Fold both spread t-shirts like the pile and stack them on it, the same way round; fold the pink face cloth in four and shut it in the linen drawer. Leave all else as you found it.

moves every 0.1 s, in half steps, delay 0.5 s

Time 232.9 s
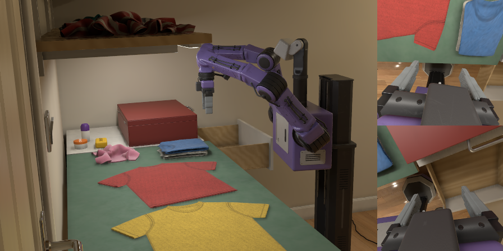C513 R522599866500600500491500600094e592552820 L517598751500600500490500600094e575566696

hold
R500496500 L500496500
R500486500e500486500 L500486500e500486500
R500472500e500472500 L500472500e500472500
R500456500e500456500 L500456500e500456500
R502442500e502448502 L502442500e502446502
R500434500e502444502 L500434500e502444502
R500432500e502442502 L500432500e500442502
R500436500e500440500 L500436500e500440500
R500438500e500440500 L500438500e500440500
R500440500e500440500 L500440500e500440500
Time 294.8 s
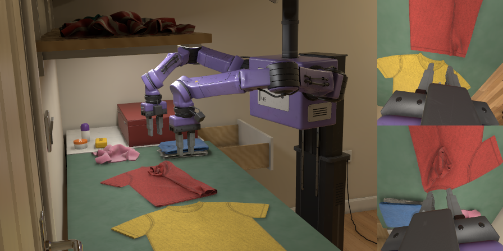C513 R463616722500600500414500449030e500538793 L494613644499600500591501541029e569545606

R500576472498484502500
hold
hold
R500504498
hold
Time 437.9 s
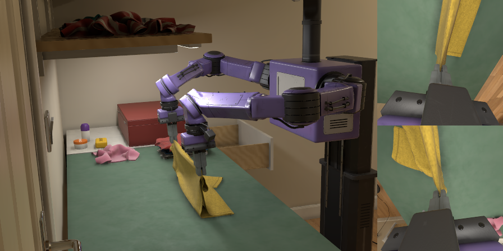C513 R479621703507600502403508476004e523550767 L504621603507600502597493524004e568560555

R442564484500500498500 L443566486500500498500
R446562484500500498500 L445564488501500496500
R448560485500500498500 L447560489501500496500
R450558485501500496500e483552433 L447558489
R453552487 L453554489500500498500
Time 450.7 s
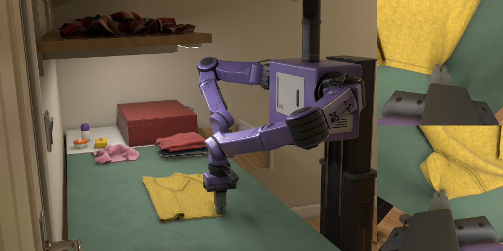C513 R528650691500600500405500533003e520556764 L521653609500600500597500524003e574570550

R459436490499474492500 L490484497504500488500
R449436489499472490500 L487486494502500488500
R437440485499470490500e496480487 L485486494502500488500
R428444482499468490500e489486478 L481486493504500488500
R418452481499468490500e482488467 L479488493504500486500
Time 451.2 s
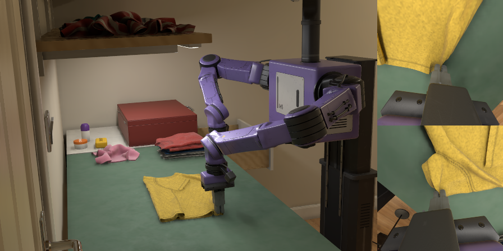C513 R524641690503600499402504520003e522553767 L520651609505600501597495524003e573570551

R408458477501468490500e477494462 L477490493504500486500
R400468476501468490500 L477492493504500486500
R396478476501466490500 L475494492504500486500
R396492476501466490500 L473496492504500486500
R399504474501466490500 L473500492504500486500
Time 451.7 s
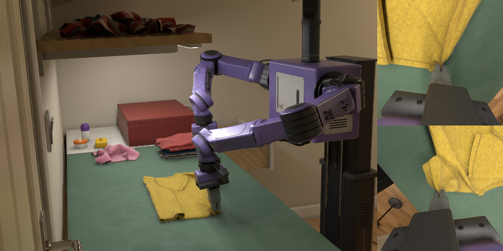C513 R511628687511599500401511498003e522547765 L516648607513599503596486524003e570568553

R403518474503466490500 L475502492502500486500
R407530475503466490500e469538419 L477504495502500486500
R412544478503468492500 L477506495502500488500
R420554481503468492500 L478508495504500488500
R428560482503468494500 L480510495504500488500
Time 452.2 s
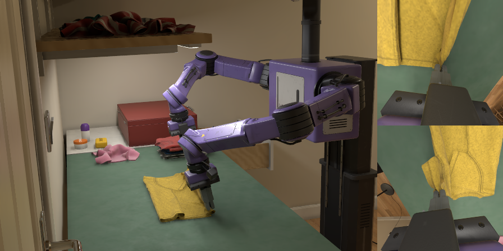C513 R493624683518598504404518478003e517547756 L512647606522597506594477524003e566568557

R437564485505470495500 L484510496504500488500
R447566487505470495500 L488510496504500488500
R457566490505472495500 L490510497503500490500
R469562494505474495500 L492510499503500490500
R478556495505476497500 L494508499501500490500
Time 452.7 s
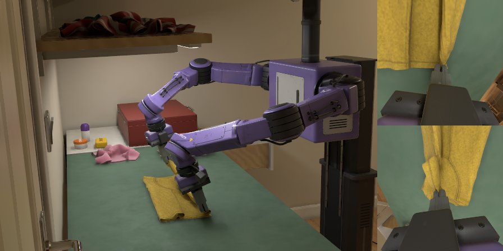C513 R475631679523597511413526457003e511554739 L507648605531595507592468523003e561570562

R486546498506476497500 L496506499501500490500
R490536499506480497500 L498504500501500492500
R494522499504486499500
hold
R500504500500496500500 L500502500
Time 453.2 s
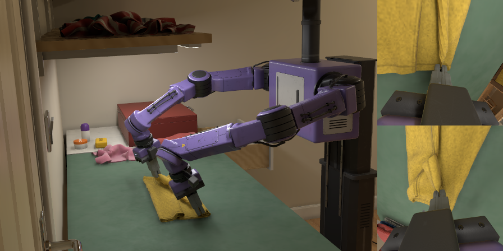C513 R466643676525595518425531442003e509564723 L505650604538592510589461522003e558572568

hold
hold
hold
hold
hold
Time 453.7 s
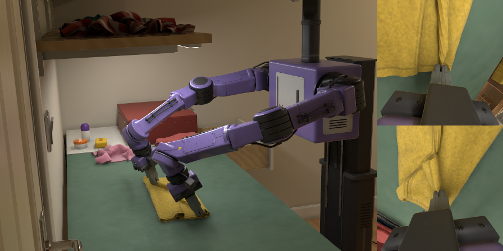C513 R464649676524594524432534435003e510570715 L504651604542590511588457522003e556573571

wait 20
R514476502497506504500 L502494500499500504500
R528450504495512507500e490458571 L506488501497500508500e513494478
R543430508493518509500 L508482501496500512500
R553424509491522509500 L512482504496500514500
R561428509491528509500 L514484504496500514500
R565434509492530511500 L514486504496500516500
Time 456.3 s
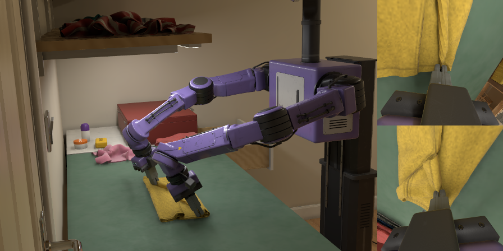C513 R464649676524594523432534435003e510570715 L504651604542590510588457522003e556573571

R569440512492534511500 L516490502496500516500
R573444512492536511500 L520492505498500516500
R577454515492536511500e525462582 L522494505496500516500
R579464515492538511500e526468574 L523494507496500518500
R579478515494538511500e527480570 L525496508496500518500
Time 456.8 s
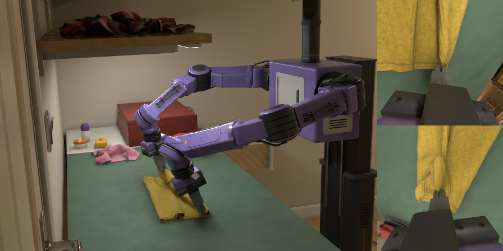C513 R474635677520597515420524445003e510557735 L506648605533594508591466523003e560571565

R579492515494538511500 L527500508496500518500
R581506515496538512500 L527504508496500518500
R579514515497538510500 L527506508496500516500
R577520515499538510500 L527508508498500516500
R575524514499538510500 L523508507498500516500
